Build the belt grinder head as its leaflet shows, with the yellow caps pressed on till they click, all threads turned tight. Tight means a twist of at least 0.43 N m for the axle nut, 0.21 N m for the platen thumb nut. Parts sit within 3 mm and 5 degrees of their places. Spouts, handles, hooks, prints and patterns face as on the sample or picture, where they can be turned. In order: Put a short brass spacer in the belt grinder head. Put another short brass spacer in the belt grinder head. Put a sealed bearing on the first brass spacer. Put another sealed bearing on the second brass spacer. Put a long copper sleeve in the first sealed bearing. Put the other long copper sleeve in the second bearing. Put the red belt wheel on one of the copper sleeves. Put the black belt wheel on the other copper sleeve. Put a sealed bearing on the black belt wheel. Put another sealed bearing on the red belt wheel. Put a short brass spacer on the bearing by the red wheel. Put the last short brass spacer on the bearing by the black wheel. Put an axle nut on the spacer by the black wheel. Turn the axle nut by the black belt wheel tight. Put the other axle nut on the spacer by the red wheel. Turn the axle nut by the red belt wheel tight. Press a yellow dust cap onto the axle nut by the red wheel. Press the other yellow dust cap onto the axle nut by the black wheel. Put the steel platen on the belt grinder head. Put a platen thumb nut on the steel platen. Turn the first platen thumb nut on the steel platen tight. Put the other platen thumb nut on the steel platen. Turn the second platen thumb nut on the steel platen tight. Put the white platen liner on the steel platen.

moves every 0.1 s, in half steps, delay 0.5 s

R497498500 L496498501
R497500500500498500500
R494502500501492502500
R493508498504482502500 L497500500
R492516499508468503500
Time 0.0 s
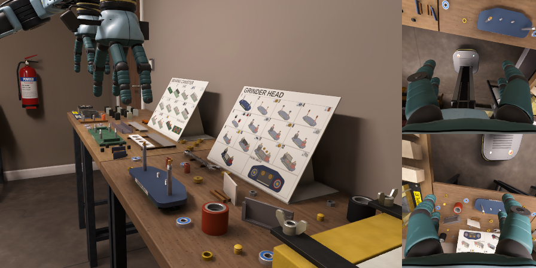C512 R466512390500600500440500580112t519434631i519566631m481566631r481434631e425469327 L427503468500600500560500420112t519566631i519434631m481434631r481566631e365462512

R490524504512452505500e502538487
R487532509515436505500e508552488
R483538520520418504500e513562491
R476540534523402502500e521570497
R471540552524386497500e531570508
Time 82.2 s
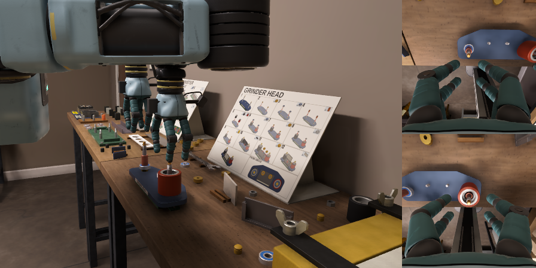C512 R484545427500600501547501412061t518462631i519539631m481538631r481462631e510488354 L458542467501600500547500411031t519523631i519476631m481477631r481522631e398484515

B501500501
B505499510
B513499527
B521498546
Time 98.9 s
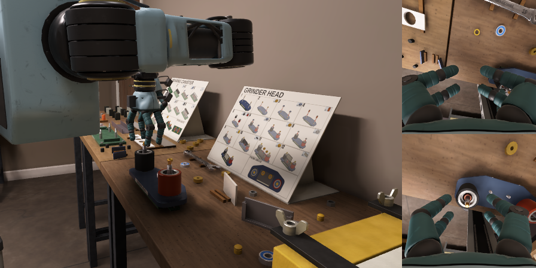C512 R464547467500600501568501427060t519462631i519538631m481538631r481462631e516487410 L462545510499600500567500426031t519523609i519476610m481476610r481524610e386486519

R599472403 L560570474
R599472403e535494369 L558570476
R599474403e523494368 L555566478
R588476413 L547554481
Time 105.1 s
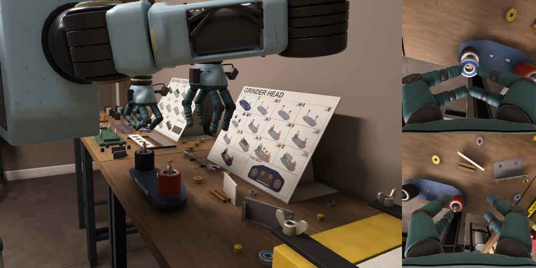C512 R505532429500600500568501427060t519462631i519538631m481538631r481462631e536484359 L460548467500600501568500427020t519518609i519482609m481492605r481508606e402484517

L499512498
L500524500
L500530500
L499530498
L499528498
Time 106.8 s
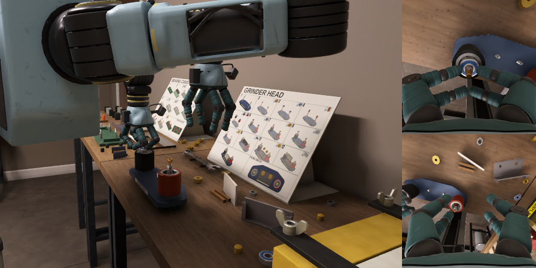C512 R505532429500600500568500427060t519462631i519538631m481538631r481462631e535484359 L459561466500600500568500427020t519518609i519482609m481492605r481508606e404491517

Lt500499500i500500501
L499500498t500502500i500498500m500498500r500502500
Lt500505500i500495500m500495500r500505500
Lt500507500i500494500m500490502r500511502
Lt500502500m500489503r500511503
Li500499500
Lm500494502r500505502
Lr500503501
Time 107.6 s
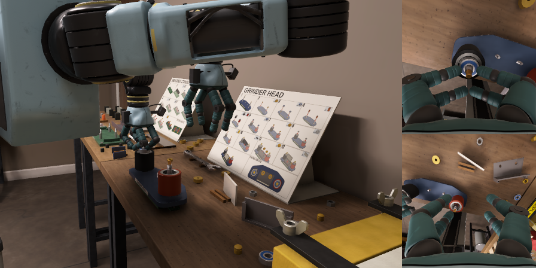C512 R505532429500600500568500427060t519462631i519538631m481538631r481462631e536484359 L459561466500600500568500427023t519520609i519481609m481490605r481510606e404491517

hold
L497496500
L496492498
L497490497
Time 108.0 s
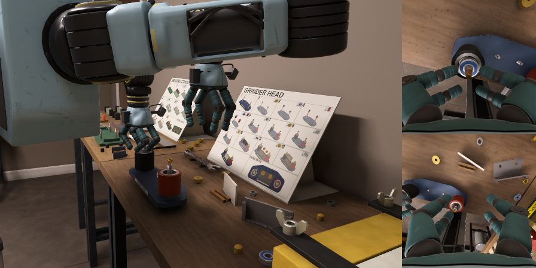C512 R505532429500600500568500427060t519462631i519538631m481538631r481462631e536484359 L459561466500600500568500427029t519522609i519477610m481480608r481520608e404491517

hold
L499496498
hold
hold
Lt500495500i500505499m500505500r500495500
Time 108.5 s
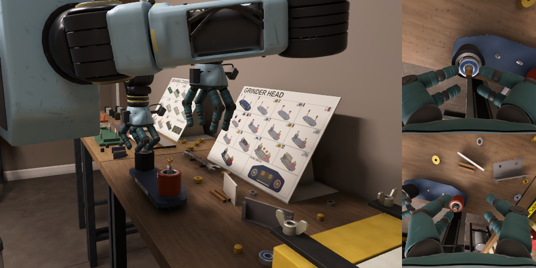C512 R505532429500600500568500427060t519462631i519538631m481538631r481462631e536484359 L459561466500600500568499427028t519522609i519477609m481478609r481522609e404490517

L497500500
L497500500502500499500t500495500i500505499
L497502500t500496500i500505500m500504500r500496500
L497504500t500496498i500507497m500506497r500494497
L497506500t500499500i500503500m500502500r500498500
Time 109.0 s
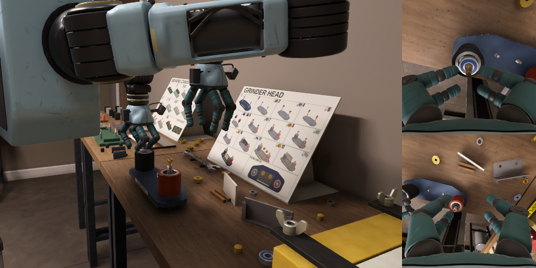C512 R505532429500600500568500427060t519462631i519538631m481538631r481462631e535484359 L459560466500600500568500427027t519521609i519478609m481479609r481521609e404490517

L499510498t500495497i500507496m500507496r500493496
L499512498t500501501i500499502m500499502r500501502
L499514498
L497516500
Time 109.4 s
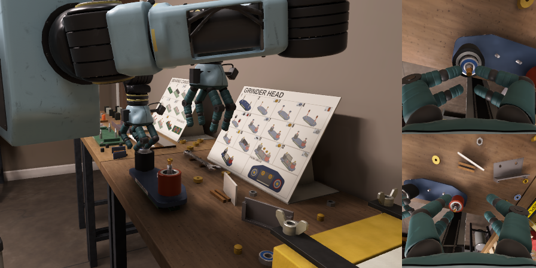C512 R505532429500600500568500427060t519462631i519538631m481538631r481462631e536484359 L459560466501600500568500427015t519515609i519484608m481485608r481515608e404490517

L497520500t500503503i500497503r500502501
L499520498i500497503
L499520498i500496503
L499520498t500503503
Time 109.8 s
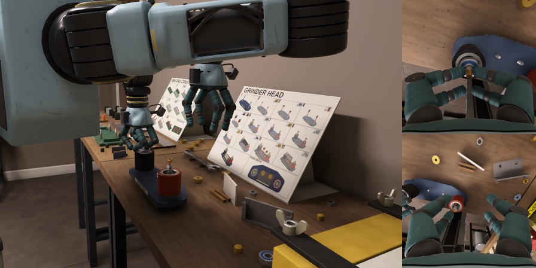C512 R505532429500600501568501427060t519462631i519538631m481538631r481462631e536484359 L459562466501600500568500427009t519513607i519488607m481487608r481513608e404491517

L497520500i500496504
L497520500
Lt500504505i500496505
L497518500498500504500t500505506i500496506
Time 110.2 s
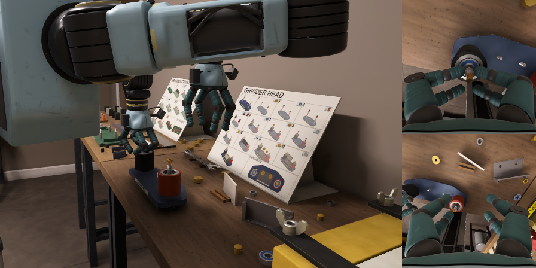C512 R505532429500600501568501427060t519462631i519538631m481538631r481462631e536484359 L459564466501600501568500427011t519514607i519487607m481485609r481515609e404492517

hold
Lt500505507i500496507
Lt500506507i500495507
Rt500498500i500501500m500501500r500499500 Li500495508
Rt500492501i500508501m500508501r500492501 Lt501507508
Rt500482502i500518502m500518502r500482502 Lt502508508
Rt500477500i500525500m500525500r500476500 Lt502509508i500494508
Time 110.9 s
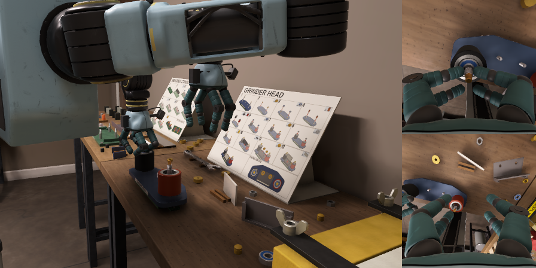C512 R505532429500600501568501427060t519462631i519538631m481538631r481462631e536484359 L459564466502600501568500427011t519513607i519486607m481485609r481515609e404492517

Rt500480499i500522499m500522499r500479499
Rt500488498 Lt500509508i500493508
Lt500509508
Ri500502499 Lt500510508i500492508
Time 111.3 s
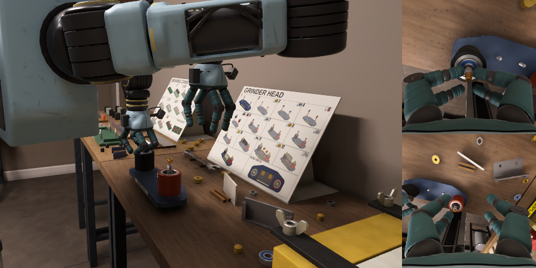C512 R505532429500600501568501427068t519458632i519541632m481541632r481458632e536484359 L459564466502600501568500427010t517513607i519486608m481485609r481515609e404492517

hold
R502502499500498500500t500512500i500488500m500488500r500511500 L497514500t500512507i500490508m500499500r500501500
R503504495i500488500 L497500500i500489508
R505508488500496500500t500511500i500489500m500489500r500510500 L497480500t500513507i500488508
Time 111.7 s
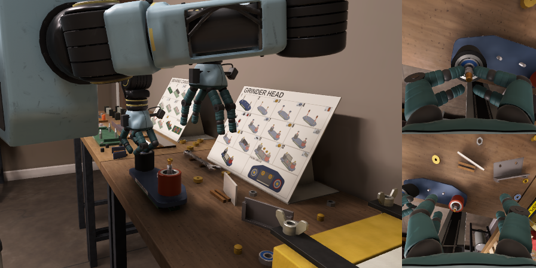C512 R505532429500600501568500427112t519435631i519565632m481565631r481436632e536484359 L459564466502600501568500427010t518513608i519487608m481485609r481515609e404492517

R506512482500494500500t500511499i500490499m500490499r500509499 L499456498m500499500
R509516474500490500500t500511497i500490499m500490499r500510499 L497428497t500506503i500491504e496464498
R510520465500488500500t500512493i500489497m500489497r500510499 L496402495t500495497i500502497e489448499
R514526458499486498500t500515485i500488489m500488490r500511492 L496398495t500491495i500507494
R516530454499484498500t500516483i500485484m500485484r500513486 L497414497t500491495i500508494
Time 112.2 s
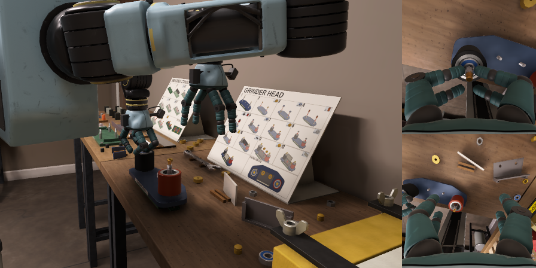C512 R506532429500600501568501427095t519445631i519556632m481557632r481443632e536484358 L459563466502600501568500427017t519518611i519485611m481485609r481515609e404492517

R517532453499482498500t500513486i500485483m500485483r500516482 L499440498
R519534452500482500500t500509491i500488487m500488487r500513485 L500468500t500498498
R519534452500482500500t500503497i500491491m500491491r500510489 L497486500i500501499
R519534452500482500500t500503498i500497497m500497497r500507494
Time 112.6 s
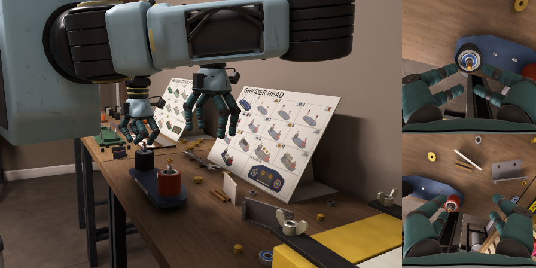C512 R507535425500600501572501431070t519458627i519545630m481545630r481454631e535486352 L459551466501600500568500427030t519523614i519477615m481484609r481516609e402485517

R519534452500482500500i500498497m500498497r500503497
R519534452499482498500t500499500i500500499m500501500r500501500
R519534452499482498500t500504498i500492496m500492496r500507497
R519534452499482498500t500501500i500498499m500498499r500502499
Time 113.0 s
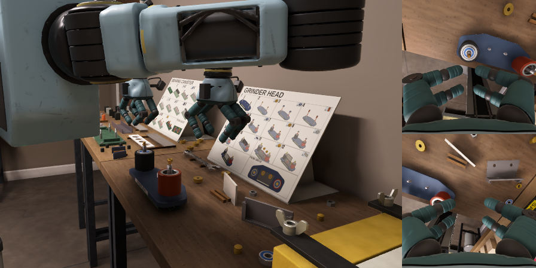C512 R511540417500600500579500438038t519474610i519528613m481528613r481471614e533489343 L459542466500600500568500427016t519516610i519484610m481484609r481516609e401481517

R519532452500482500500t500506497i500493497m500492497r500507497
R519534452500482500500t500499500i500502501m500501500r500498500
R519534452500482500500i500502501
R519534452499482498500m500503501r500497501
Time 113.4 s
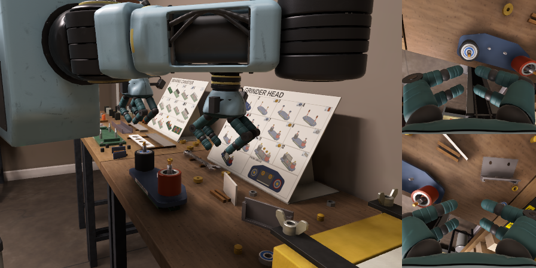C512 R514546409500600501585500447034t519475610i519525610m481526610r481475610e530492333 L458541466500600500568500427016t519516609i519484609m481484609r481516609e401481517

R519532452499482498500
R519532452499482498500
R519532452500482500500
R520532453500482500500
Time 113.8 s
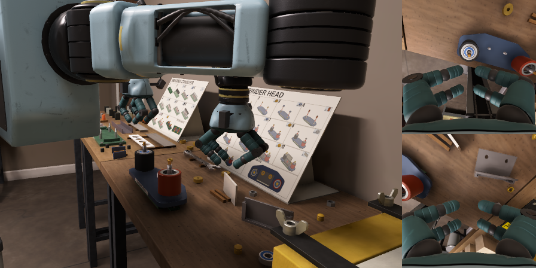C512 R518552402500600501590500456026t519479608i519521608m481521608r481479608e525494324 L458541466500600500568500427016t519516609i519484609m481484609r481516609e401481517

R519534452499482498500
R520534453499482498500
R519534455499482498500
R519532455500482500500
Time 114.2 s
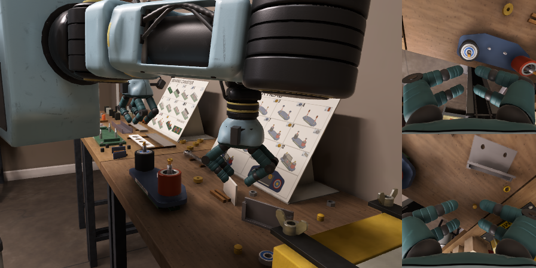C512 R522557394500600500594500465030t519477609i519523609m481523609r481477609e519494317 L458541466500600500568500427016t519516609i519484609m481484609r481516609e401481517

R517532453500482500500
R519532452500482500500
R519532455499484498500
R519530457499484498500
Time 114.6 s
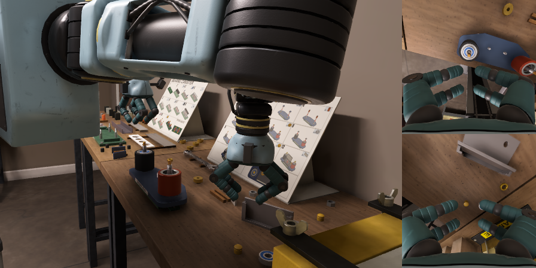C512 R525563386500600500597500475030t519477609i519523609m481523609r481477609e513494311 L458541466500600500568500427016t519516609i519484609m481484609r481516609e401481517

R517526461499486498500
R514522467500488500500
R509518474500490500500
R506514479500492500500
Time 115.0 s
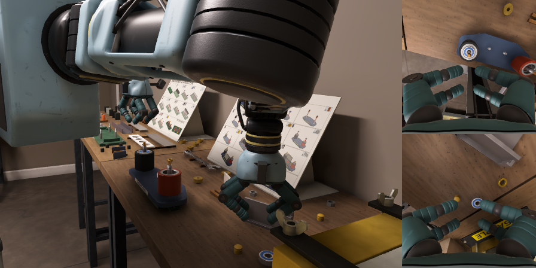C512 R529569378500600500599500485030t519477609i519523609m481523609r481477609e508493307 L458541466500600500568500427016t519516609i519484609m481484609r481516609e401481517

R504508486
hold
hold
R497500500
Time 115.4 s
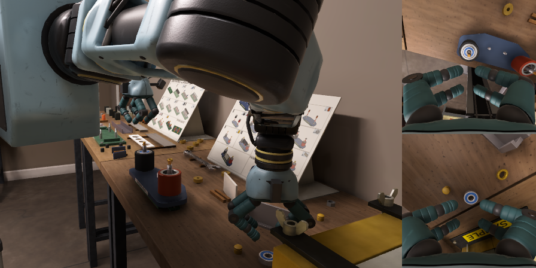C512 R532573372500600500600500493030t519477609i519523609m481523609r481477609e505492305 L458541466500600500568500427016t519516609i519484609m481484609r481516609e401481517

hold
hold
hold
hold
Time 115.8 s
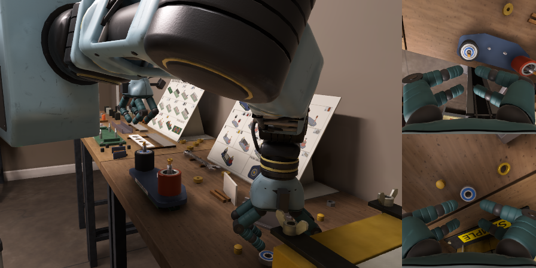C512 R533575370500600500600500496030t519477609i519523609m481523609r481477609e505492304 L458542466500600500568500427016t519516609i519484609m481484609r481516609e401481517

R497498503
hold
hold
R497498500
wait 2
R496512498
R496526498e504508502 Le500498500
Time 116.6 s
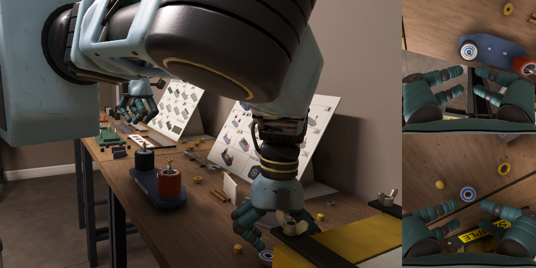C512 R533575370500600500600500496030t519477609i519523609m481523609r481477609e505492305 L458542466500600500568500427016t519516609i519484609m481484609r481516609e401481517

R497538497502498499500
R497540497
R497534497
R496526498
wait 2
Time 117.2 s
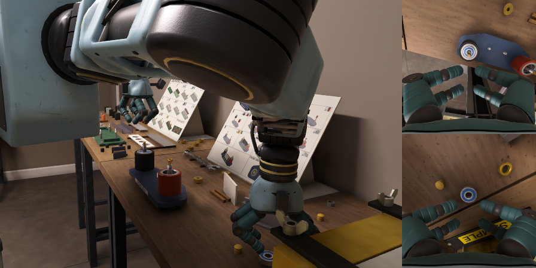C512 R532577370500600500600500496030t519477609i519523609m481523609r481477609e505493305 L458542466500600500568500427016t519516609i519484609m481484609r481516609e401481517

hold
hold
Rt500505500i500494500m500494500r500506500
Rt500504501i500497500m500498500r500502500
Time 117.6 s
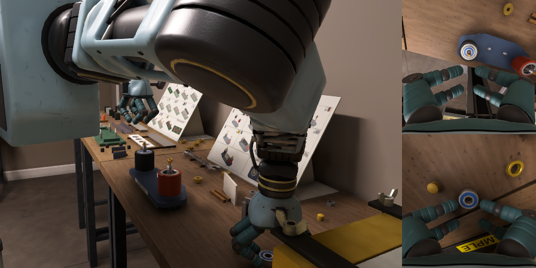C512 R532583370500600501600500497030t519477609i519523609m481523609r481477609e507493306 L458542466500600500568500427016t519516609i519484609m481484609r481516609e401481517

Rt500502499i500496498m500496498r500504498
Rt500505500i500495500m500495500r500505500
hold
Ri500496501m500496501
Rt500499500i500501500m500496500r500504500
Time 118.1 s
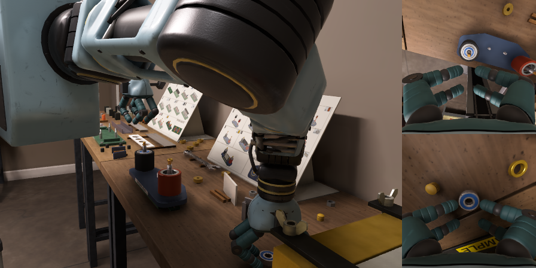C512 R532583370500600501600500497026t519479609i519521609m481521609r481479609e507494306 L458542466500600500568500427016t519516609i519484609m481484609r481516609e401481517

Rt500501499i500497498m500499499r500501499
Rt500503498i500495497m500497498r500503498
Rt500506497i500492496m500495496r500505496
Rr500505497
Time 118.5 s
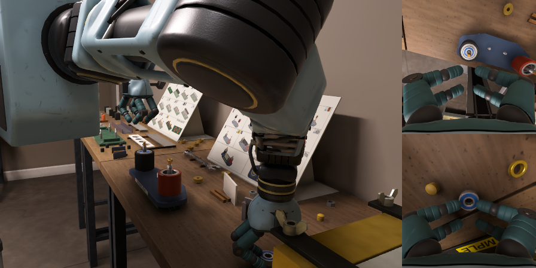C512 R532583370500600501600500497020t519482609i519518609m481516609r481484609e507493306 L458541466500600500568500427016t519516609i519484609m481484609r481516609e401481517

hold
R497496500m500499500r500501500
R497490500
R498480501
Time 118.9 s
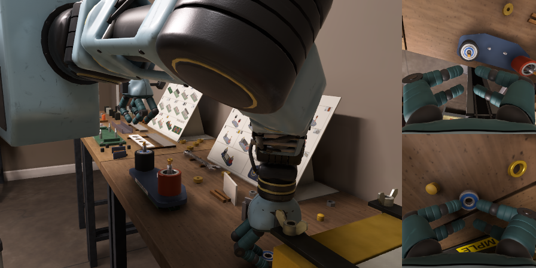C512 R532583370500600501600500497019t519482609i519518609m481513607r481487607e507493306 L458542466500600500568500427016t519516609i519484609m481484609r481516609e401481517

R497464503
R492450509
R482432531
R472418556
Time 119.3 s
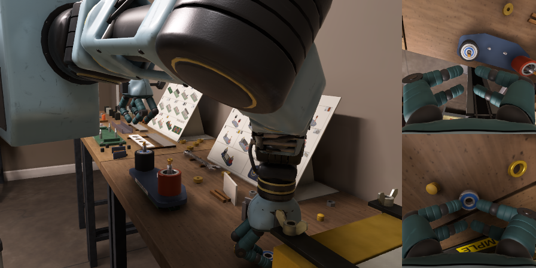C512 R532583370500600501600500497019t519483609i519518609m481510605r481490605e507493306 L458542466500600500568500427016t519516609i519484609m481484609r481516609e401481517

R463410580
R458410592 L498500501
R453412599500502500500
R448416601
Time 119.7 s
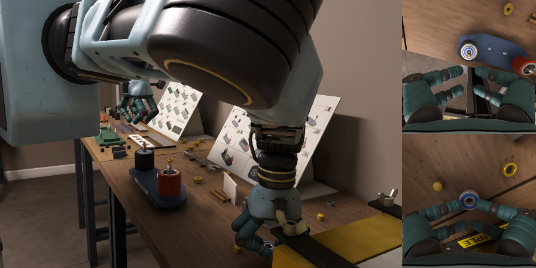C512 R531576371500600501600500497019t519483609i519519610m481510606r481490606e505493305 L458541466500600500568500427016t519516609i519484609m481484609r481516609e401481517

R439422601500508500500
R428430600500512500500e584488602 Le500498500
R414442596500522500500
R399454591500530500500
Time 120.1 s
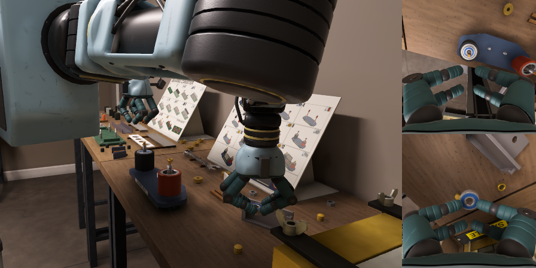C512 R526561385501600501600499497019t519483609i519519610m481510606r481490606e512494310 L459542466500600500568500427016t519516609i519484609m481484609r481516609e402481517

R385470584500540500500
R376484576501546502500
R370496570501552502500t500504498i500491494
R372506566503552503500e523492658
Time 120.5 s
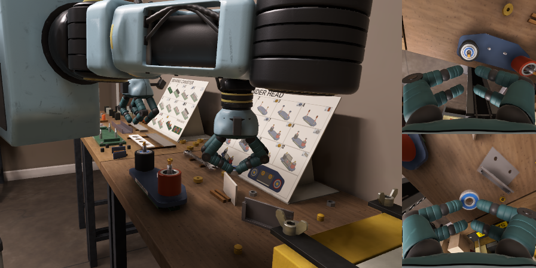C512 R515550401501600500600499490019t519483609i519519610m481510606r481490606e526493326 L459542466500600500568500427016t519516609i519484609m481484609r481516609e402481517

R393516553501544502500
R422524538501532502500
R455520521501520502500
R475512508
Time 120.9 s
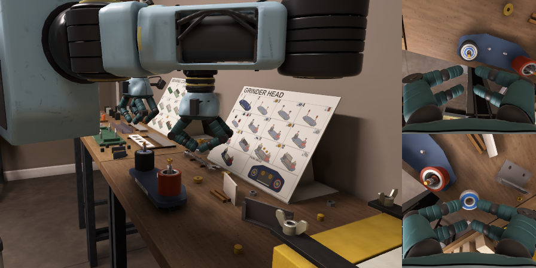C512 R496546415502600500594498467019t519483609i519519610m481510606r481490606e535491350 L459542466500600500568500427016t519516609i519484609m481484609r481516609e402481517

R490504501
hold
hold
hold
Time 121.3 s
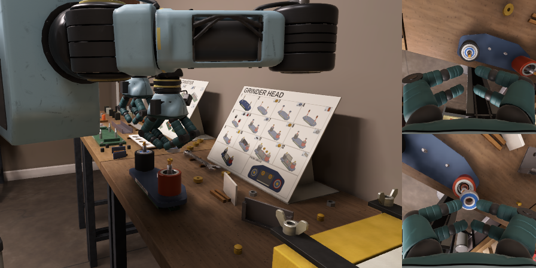C512 R482549422501600499586498448019t519483609i519518609m481510606r481490606e536490369 L458542466500600500568500427016t519516609i519484609m481484609r481516609e402481517

hold
hold
R500500497
hold
hold
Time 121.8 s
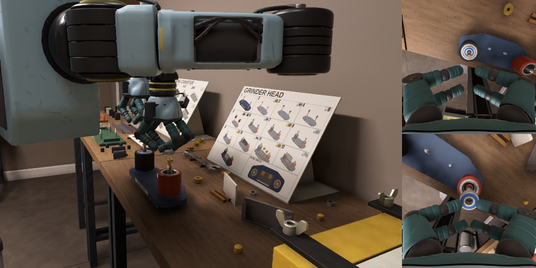C512 R481549422501600500585499447019t519483609i519518609m481510606r481490606e536491370 L458542466500600500568500427016t519516609i519484609m481484609r481516609e402481517

hold
R500510500
R500520500501500502500
R500528500
R500530500
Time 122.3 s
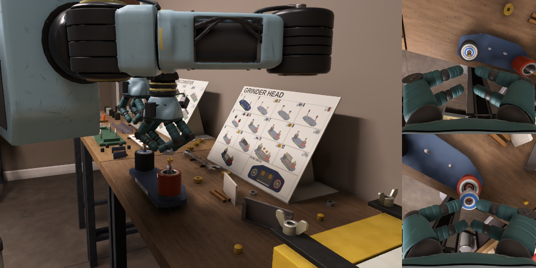C512 R481550422501600500585499447019t519483609i519518609m481510606r481490606e536491370 L458542466500600500568500427016t519516609i519484609m481484609r481516609e402481517

R500528500
R499528498
R497526500
R497526500
R499526498
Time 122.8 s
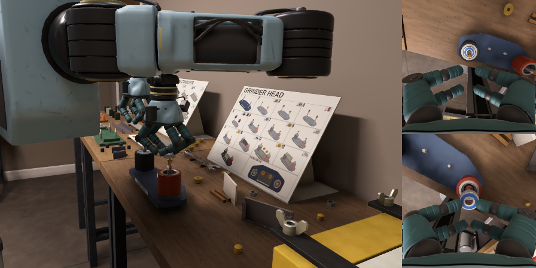C512 R481553423500600500585500447019t519483609i519518609m481510606r481490606e536493369 L458542466500600500568500427016t519516609i519484609m481484609r481516609e402481517

R499524498
R499518498
hold
hold
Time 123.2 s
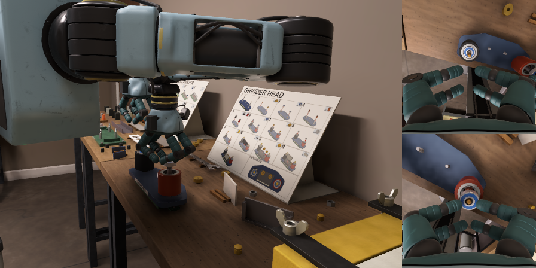C512 R481558423500600500585500447019t519483609i519518609m481510606r481490606e536495370 L458542466500600500568500427016t519516609i519484609m481484609r481516609e402481517

hold
Rt500504498i500494497
Rt500501499i500498499
R499500498t500499500i500501500m500501500r500499500
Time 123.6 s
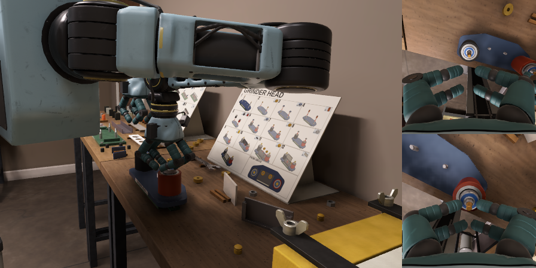C512 R481561423500600501585500447019t519483609i519518609m481510606r481490606e536497370 L458542466500600500568500427016t519516609i519484609m481484609r481516609e402481517

Rt500496500i500504500m500503500r500497500
Rt500494500i500506500m500506500r500494500
Rt500496500i500504500m500508501r500492501
Ri500501500m500508502r500492502
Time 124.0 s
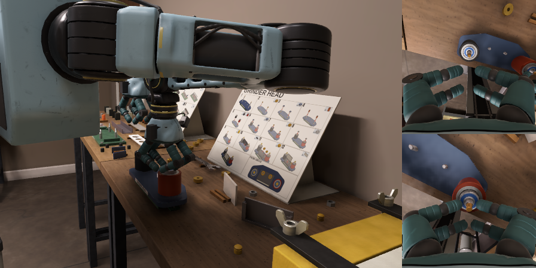C512 R481561423500600501585500447019t519483609i519518609m481510606r481490606e536497370 L458542466500600500568500427016t519516609i519484609m481484609r481516609e402481517

Rm500506502r500494502
Rm500504502r500496502
Rr500497502
R499498498m500502501
R499494498
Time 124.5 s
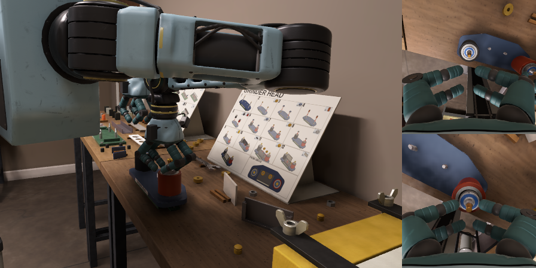C512 R481561423500600501585500447029t519478609i519523609m481516606r481484606e536497370 L458542466500600500568500427016t519516609i519484609m481484609r481516609e402481517

R500490500
hold
hold
hold
R499498498
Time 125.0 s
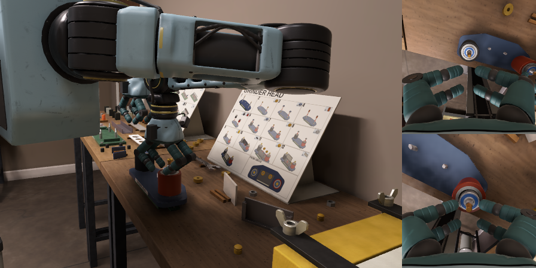C512 R481561423500600501585500447028t519478609i519522609m481521608r481479609e536497370 L458542466500600500568500427016t519516609i519484609m481484609r481516609e402481517

hold
hold
Rt500505500i500495500m500495500r500505500
R499500498
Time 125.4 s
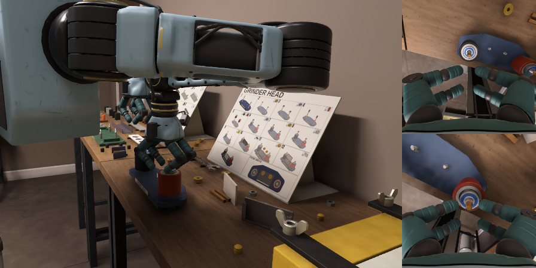C512 R481560423500600501585500447028t519478609i519522609m481522609r481478609e536497370 L458542466500600500568500427016t519516609i519484609m481484609r481516609e402481517

R499502498t500505500i500495500r500505500
Rt500501500i500499500m500500501r500501500
R499502498t500505497i500493496m500493496r500507496
R496504498t500502500i500498500m500497500r500502500
R496508498t500505496i500492495m500492495r500508495
R497512497t500499501i500501501m500501501r500499501
